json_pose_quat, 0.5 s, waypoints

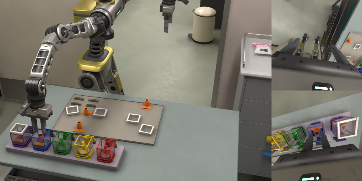R -6 -797 116, 0 -10 -99, -100 1 0, 26. L 400 -53 307, 0 0 -100, 0 -100 0, 110. Base. Camera 676 -1867 1123, -20 80 -56, 97 24 0
{"right": {"position": [-0.006, -0.797, 0.116], "rotation": [0.038, 0.703, -0.709, 0.035], "gripper": 0.026}, "left": {"position": [0.400, -0.053, 0.307], "rotation": [0.000, -1.000, 0.000, 0.000], "gripper": 0.110}, "base": [0.000, 0.000, 0.000]}

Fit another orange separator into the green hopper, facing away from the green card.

{"right": {"position": [0.024, -0.747, 0.125], "rotation": [0.038, 0.720, -0.692, 0.036], "gripper": 0.032}}
